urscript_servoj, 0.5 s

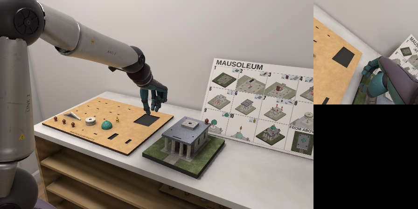R joints 31 13 29 101 -12 30 5, 567 -38 119, 1 -3 -100, 100 -5 1, 24, tips 15 27 124, 23 66 125, 6 66 125, -10 40 66, -21 39 60. Torso joints 520. Base. Camera -121 -458 486, 79 46 -40, 50 -86 0
servoj([0.5438, 0.2195, 0.5018, 1.7667, -0.2027, 0.5269, 0.0937])
rq_move(193)
set_thumb([0.015, 0.027, 0.124])
set_index([0.023, 0.066, 0.125])
set_middle([0.006, 0.066, 0.125])
set_ring([-0.010, 0.040, 0.066])
set_little([-0.021, 0.039, 0.060])
set_torso([0.520])
set_base([0.000, 0.000, 0.0000])

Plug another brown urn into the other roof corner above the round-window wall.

servoj([0.1887, 0.1387, 0.4830, 1.9007, -0.5045, 0.5465, 0.6510])
rq_move(191)
set_middle([0.006, 0.065, 0.125])
set_base([0.000, 0.000, -0.0001])
